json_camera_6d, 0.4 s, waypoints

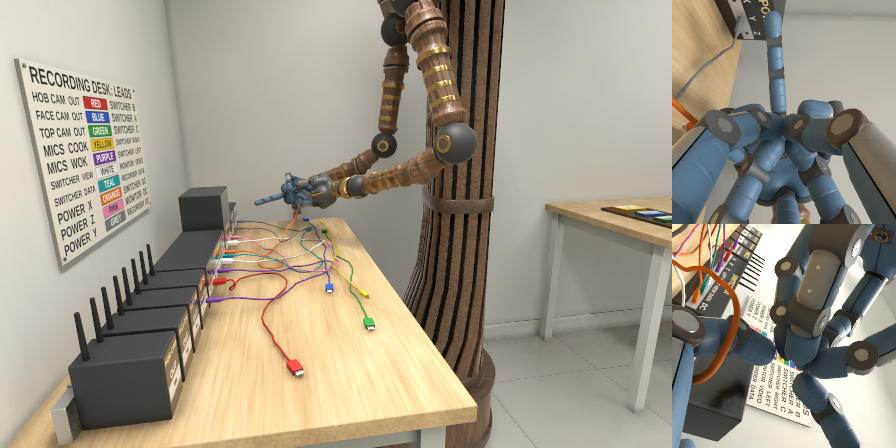R -174 -112 1545, -8 18 -98, -24 -96 -16, 27, tips 0 -23 163, 142 0 161, 0 24 163, -141 0 161. L -149 -119 1547, -82 3 58, -51 -52 -69, 3, tips 0 9 177, 11 -2 178, -1 -13 176, -14 0 176. Base. Camera 436, -3 -97 -25
{"right": {"position": [-0.174, -0.112, 1.545], "rotation": [0.968, -0.223, -0.119, -0.240, -0.957, -0.161], "gripper": 0.027, "thumb": [0.000, -0.023, 0.163], "index": [0.142, 0.000, 0.161], "middle": [0.000, 0.024, 0.163], "ring": [-0.141, 0.000, 0.161]}, "left": {"position": [-0.149, -0.119, 1.547], "rotation": [-0.280, 0.852, -0.443, -0.506, -0.523, -0.686], "gripper": 0.003, "thumb": [0.000, 0.009, 0.177], "index": [0.011, -0.002, 0.178], "middle": [-0.001, -0.013, 0.176], "ring": [-0.014, 0.000, 0.176]}, "base": [0.000, 0.000, 0.000]}

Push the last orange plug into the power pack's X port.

{"right": {"position": [-0.173, -0.116, 1.566], "rotation": [0.957, -0.195, -0.216, -0.228, -0.963, -0.141], "gripper": 0.034, "thumb": [0.000, -0.027, 0.163], "index": [0.145, 0.000, 0.159], "middle": [0.000, 0.026, 0.163], "ring": [-0.145, 0.000, 0.158]}, "left": {"position": [-0.149, -0.119, 1.547], "rotation": [-0.277, 0.851, -0.447, -0.509, -0.524, -0.682], "gripper": 0.000, "thumb": [0.000, 0.006, 0.179], "index": [0.006, 0.001, 0.179], "middle": [0.000, -0.010, 0.179], "ring": [-0.011, 0.000, 0.179]}, "base": [0.000, 0.000, 0.000]}
